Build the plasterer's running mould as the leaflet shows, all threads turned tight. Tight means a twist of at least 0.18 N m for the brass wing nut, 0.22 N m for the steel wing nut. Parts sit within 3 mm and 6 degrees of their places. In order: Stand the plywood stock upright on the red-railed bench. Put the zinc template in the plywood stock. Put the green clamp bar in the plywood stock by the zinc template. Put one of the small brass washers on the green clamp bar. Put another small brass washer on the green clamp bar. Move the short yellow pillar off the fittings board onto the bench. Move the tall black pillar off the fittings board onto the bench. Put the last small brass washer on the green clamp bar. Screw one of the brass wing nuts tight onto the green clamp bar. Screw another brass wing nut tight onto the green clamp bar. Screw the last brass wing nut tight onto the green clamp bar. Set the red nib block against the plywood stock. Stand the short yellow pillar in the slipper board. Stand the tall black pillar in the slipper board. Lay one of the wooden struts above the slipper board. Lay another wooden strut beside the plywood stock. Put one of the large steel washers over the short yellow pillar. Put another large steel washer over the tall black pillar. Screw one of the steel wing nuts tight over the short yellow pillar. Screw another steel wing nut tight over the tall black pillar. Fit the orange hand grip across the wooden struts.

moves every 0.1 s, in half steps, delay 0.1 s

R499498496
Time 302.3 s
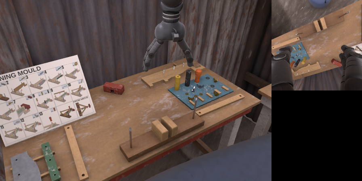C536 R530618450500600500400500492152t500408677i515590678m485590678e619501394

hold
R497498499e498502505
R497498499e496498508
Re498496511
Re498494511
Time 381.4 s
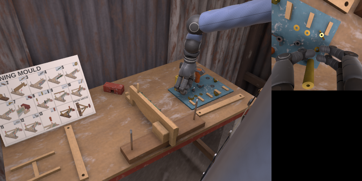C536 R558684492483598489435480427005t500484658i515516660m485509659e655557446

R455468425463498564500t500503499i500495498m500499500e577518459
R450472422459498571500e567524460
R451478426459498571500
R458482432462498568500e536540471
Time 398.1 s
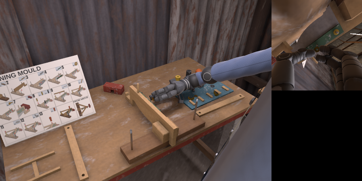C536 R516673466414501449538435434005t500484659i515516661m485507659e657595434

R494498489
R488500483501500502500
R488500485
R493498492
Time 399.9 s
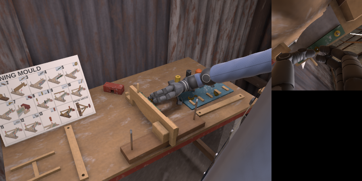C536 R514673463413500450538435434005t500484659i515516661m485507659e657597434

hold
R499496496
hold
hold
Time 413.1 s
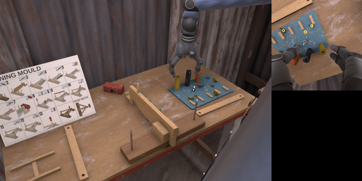C536 R557662508501600500400501499089t500439677i515548678m485552678e644544452

R471510514t500509500i500488500m500488500e455482516
R486508507t500509500i500488500m500488500e474492509
R496500499t500509500i500488500m500488500
Rt500511500i500495500m500488500
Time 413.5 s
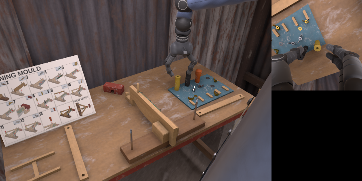C536 R554664510501600500400501500066t500449677i515536678m485539678e639541454

Rt500512500i500495500m500494500
Rt500512500i500496500m500494500
Rt500512500
Rt500502499m500496499
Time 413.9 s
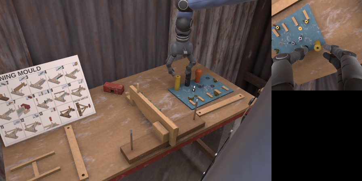C536 R554664510501600501400501500045t500463677i515530678m485531678e639541454

Rt500502500m500499500
Rt500502500m500499500
Rt500506499i500497499m500497499
Rt500504500i500500501m500500499
Rt500502500i500498500m500498500
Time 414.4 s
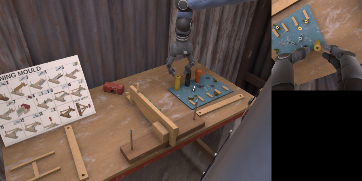C536 R554664510501600501400501500037t500469676i515529678m485528677e639541453

Ri500501501m500502501
Ri500501500
R499500496m500501500
R499514498
R502532499
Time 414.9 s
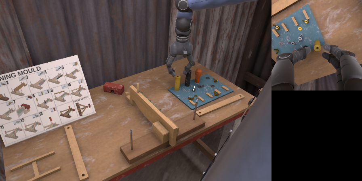C536 R554665510501600501400501500038t500469676i515529678m485529678e638542454

R501536497500502500500
R501532496
R499526496
R499524496
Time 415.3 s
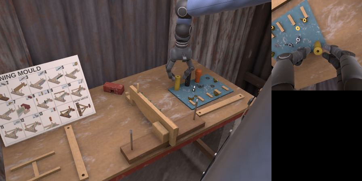C536 R555674510501600500400501501038t500469676i515530678m485529678e637546454

R499514496
R499502498t500503500i500496500m500497500
Rt500504500i500494500m500495500
Rt500504500
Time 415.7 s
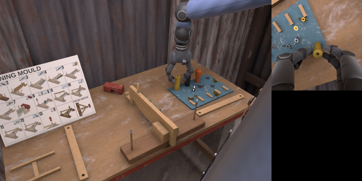C536 R555676510501600501400501501031t500472676i515526678m485526678e637547454

Rt500504500i500494500m500495500
Rt500504500i500494500m500495500
Rt500504500i500494500m500495500
Rt500504500i500494499m500495500
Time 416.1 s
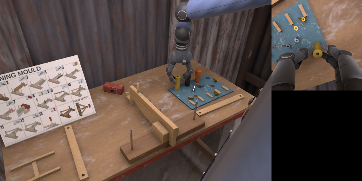C536 R554676510501600501400501501021t500476676i515519678m485520678e637547454

Rt500504500i500494499m500495500
Rt500501500i500494500m500495500
Rt500507497i500495498m500495498
Rt500517493i500489495m500488495
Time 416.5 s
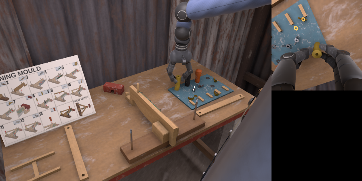C536 R554676510501600501400501501016t500478676i515515678m485517678e637547454

Rt500526488i500483492m500482492
Rt500524489
Ri500482493m500481492
Rt500523490
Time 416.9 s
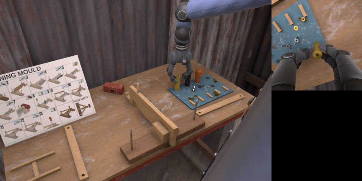C536 R554676510501600501400501501013t500480675i515515677m485517678e637547454

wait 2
R501478497
R499458498e500484500
R499438498e501472502
R497424499
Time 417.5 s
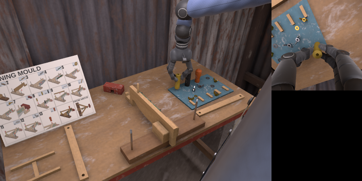C536 R555670511501600501400501501013t500480675i515515678m485517678e638543454

R496410499
R493400505
R493396509
R491398510e490460501
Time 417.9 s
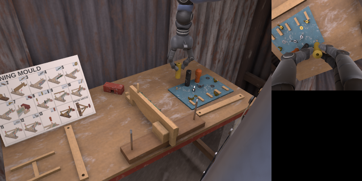C536 R554651512500600501400500501013t500480675i515515678m485517678e640535453

R489396510e484454501
R487396511
R487398513e475454502
R487396517e467438503
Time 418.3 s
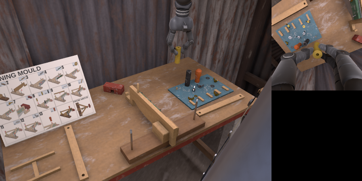C536 R551630515500600501400500501013t500480675i515515678m485517678e638525453

R482400521e460422499
R479404524e451420498
R474424534e441434499
R468452543
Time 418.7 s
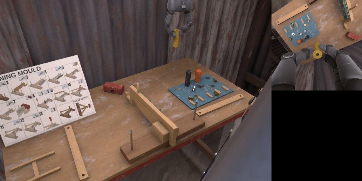C536 R547608521500600500400500501013t500480675i515515678m485517678e629508452

R468508543
R471554540
R478584533
R481594525e457550517
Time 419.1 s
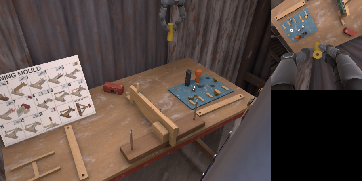C536 R541614530501600500400501501013t500480675i515515678m485517678e617512455

R485598518e463552515
R487594513e467556514
R489596510e470562512
R491598510e468562511
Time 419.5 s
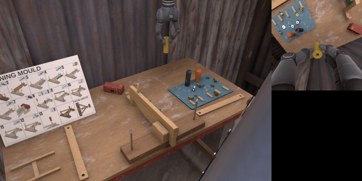C536 R538638535501600500400501501013t500480675i515515678m485517678e610522458

R492600507
R492600507
R493596505
R495592504
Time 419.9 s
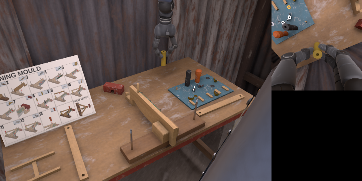C536 R536660538501600500400501501013t500480675i515515678m485517678e603535460

R496578501i500482492m500480491e468554505
R497558499e473540501
R499528496
hold
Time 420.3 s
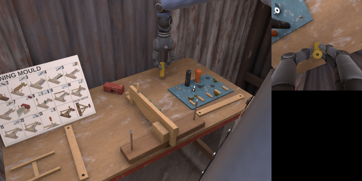C536 R535673538501600500400501501013t500480675i515514678m485517678e600542460

hold
hold
hold
R499508498
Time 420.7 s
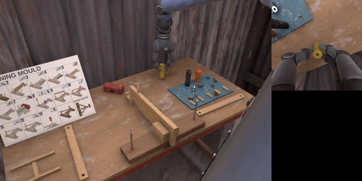C536 R535673538501600501400501501013t500480675i515514678m485517678e600542460

R499518498502498499500
R501522497
R501518497
R501508496
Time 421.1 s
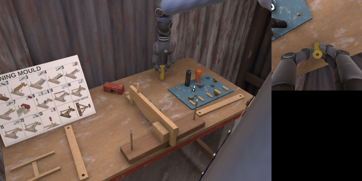C536 R536678539501600501400501500013t500480675i515514678m485517678e599545460

hold
R499496496
hold
hold
R501498496
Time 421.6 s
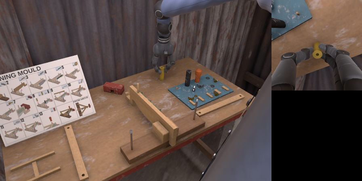C536 R535678538501600501400501500013t500480675i515514678m485517677e599545460

R501500496
hold
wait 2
R499498498t500517493i500487494m500485494
Rt500506498i500495498m500495498
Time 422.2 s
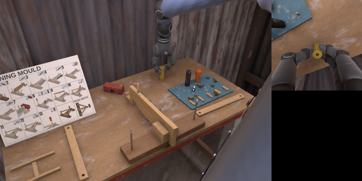C536 R535678539501600501400501500013t500480675i515514677m485517677e599545460

R501498496t500499500i500501500m500501500
Rt500498500i500502500m500502500
Rt500497500i500503500m500503500
Rt500496500i500504500m500504500
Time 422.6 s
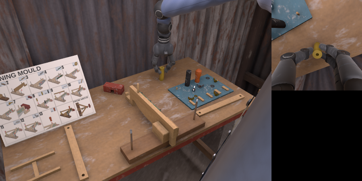C536 R536678538501600501400501500018t500478676i515517678m485520678e599545460

Rt500490500i500514500m500510500
Rt500492500i500512500
Rt500496500i500508500m500506500
hold
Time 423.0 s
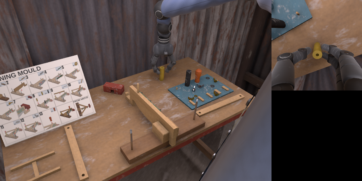C536 R536679538501600501400501500037t500469676i515528678m485528678e599545460

hold
hold
R499476498
R501454496
R502434495500502500500
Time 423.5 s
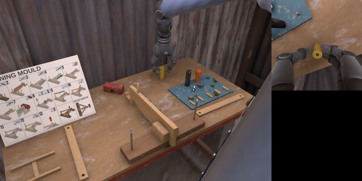C536 R535676539501600501400501500038t500469676i515529678m485529678e600543460

R509426490
R535428479498506501500e548462498
R565436463498512501500e580466492
R594456448498516501500e605474485
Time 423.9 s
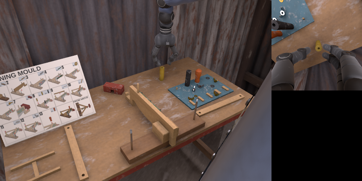C536 R541661536501600501400501504038t500469676i515529678m485530678e614534459

R607474442498516501500e617490479
R607490442498514501500e610500475
R596502446497512499500
R570514459499508498500
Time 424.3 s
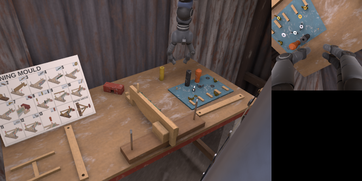C536 R562657524500600501401500514038t500469676i515529678m485530678e639532453

R544520474
R519516487
R504504494
hold
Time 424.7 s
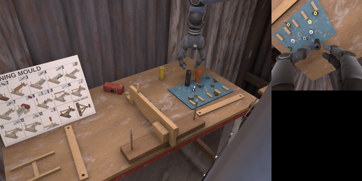C536 R571661520501600501401501517038t500469676i515529678m485530678e645533451

hold
hold
R501516496498502501500
R500538494
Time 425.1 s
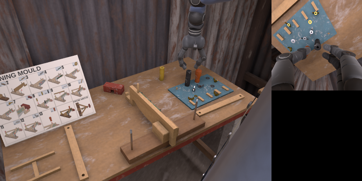C536 R571661520501600501401501517038t500469676i515529678m485530678e645534451

R501542496500502500500
R501530497
R499524496
R499522496
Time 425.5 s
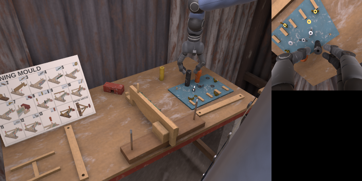C536 R571671519501600500402501518038t500469676i515529678m485530678e643538452

R499512496
Rt500503500i500497500m500496500
Ri500496500
Rt500503500i500496500m500496500
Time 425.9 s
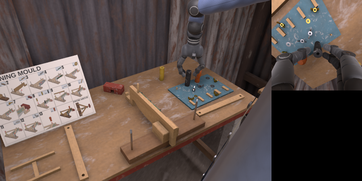C536 R571673519501600500402501518033t500471676i515527678m485527678e643539452

Rt500503500i500496500m500496500
Rt500503500i500496500m500496500
Rt500503500i500496500m500496500
Rt500503501i500496500m500496500
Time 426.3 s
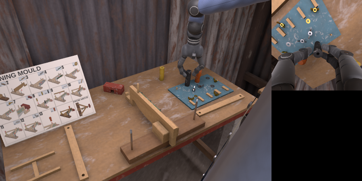C536 R571673519501600500402501518024t500475676i515522678m485522678e643539452

Rt500503501i500496500m500496500
Rt500504500i500496500m500496500
Rt500505500i500496500m500495500
R501498497t500504498i500498499m500497499
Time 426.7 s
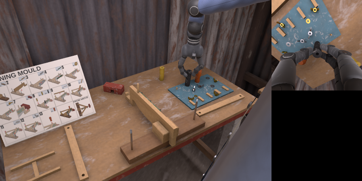C536 R571673519501600500402501518019t500478677i515519678m485519678e643539452

Rt500514494i500490496m500490496
Rt500522490i500483493m500483493
Rt500524489i500482493m500481492
Ri500482493m500481492
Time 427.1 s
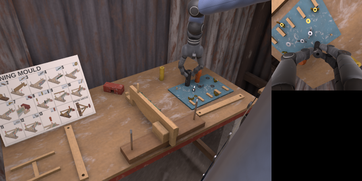C536 R571673519501600500402501518014t500481675i515517677m485518677e643539452

hold
hold
R499476496
R499458496e498480501
R499444496e497476499
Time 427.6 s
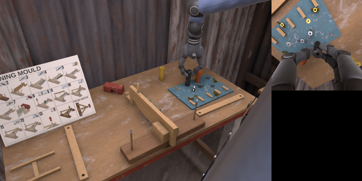C536 R571669519501600500402500518013t500481675i515517677m485518677e644537452

R499440498
R499448503499500498500
R491454511
R479480532
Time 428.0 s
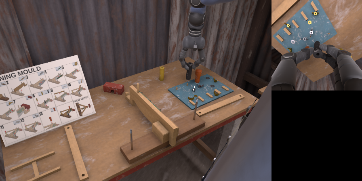C536 R570659520501600501402500518013t500481675i515517677m485518677e644533451

R466500556
R456516570e400514530
R455524577
R457528576
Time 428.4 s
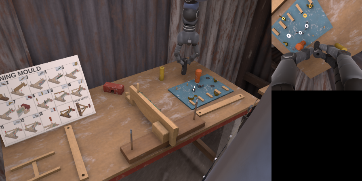C536 R563661533501600499402501518013t500481675i515517677m485518677e626535457

R461532571
R471532550
R481530532
R492518513
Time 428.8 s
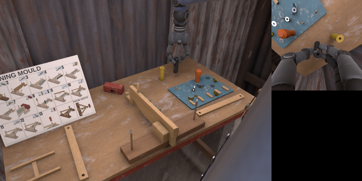C536 R556669548501600499402501518013t500481675i515517677m485518677e608542460

hold
hold
hold
hold
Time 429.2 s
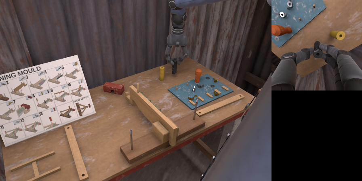C536 R555670548501600500402501518013t500481675i515517677m485518677e608543460

hold
R499508496e478514499
R501518497e479518501
R501522497501500502500e479520501
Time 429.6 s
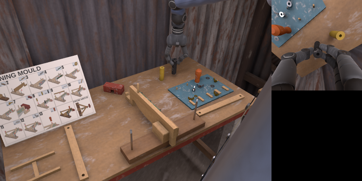C536 R555672548501600500402501518013t500481675i515517677m485518677e607543460

R502520495e484526501
R499504498e485518499
hold
hold
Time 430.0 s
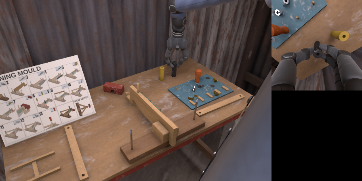C536 R555675548500600500402500518013t500481675i515517677m485518677e607545460

hold
R501500496
Rt500521491m500480492
hold
hold
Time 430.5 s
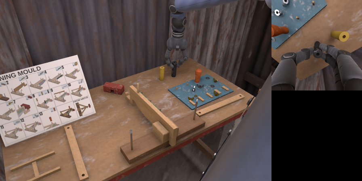C536 R555675548500600500402500518014t500481675i515517677m485517677e607545460

hold
R499498496t500516494i500486495m500485494
Rt500506498i500495498m500495498
Rt500499500i500501500m500501500
Rt500498500i500502500m500502500
Rt500497500i500503500m500503500
R501496497t500497500i500504500m500504500
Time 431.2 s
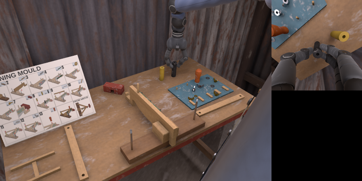C536 R555676548500600500402500518019t500478676i515519677m485520677e607546460

Rt500491500i500510500m500510500
Rt500493501i500509501
hold
Rt500498501m500502501
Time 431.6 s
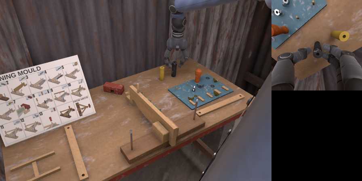C536 R555675548500600500402500518036t500470677i515529678m485529677e607545460

Rt500499500
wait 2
R501480496
R501462496
R499448496
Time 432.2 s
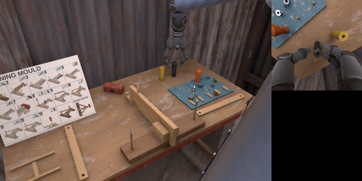C536 R555672548500600500402500518037t500469676i515529678m485529678e608543460

R501452496
R501468496
R499490498
R499514496
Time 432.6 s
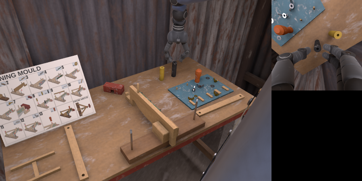C536 R555666548500600500402500518037t500469676i515529678m485529678e609540460

R501530496
R501522496
hold
hold
